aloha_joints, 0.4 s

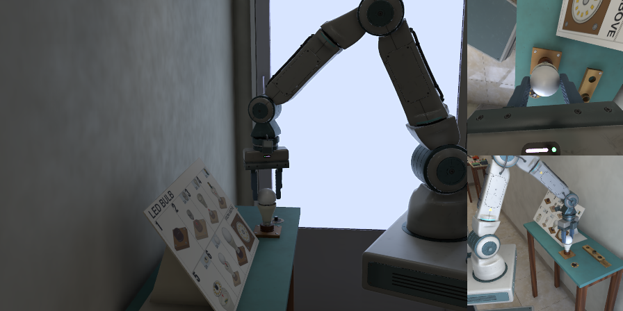R joints -34 18 -18 119 7 45 63, 457 130 866, 0 0 -100, 79 61 0, 49. Torso joints 410. Camera -215 1297 1276, 54 -81 -22, -84 -55 -3
[-0.587, 0.307, -0.312, 2.071, 0.130, 0.786, 1.106, 0.44, 0.410]

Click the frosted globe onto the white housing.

[-0.583, 0.323, -0.308, 2.080, 0.138, 0.762, 1.098, 0.40, 0.410]
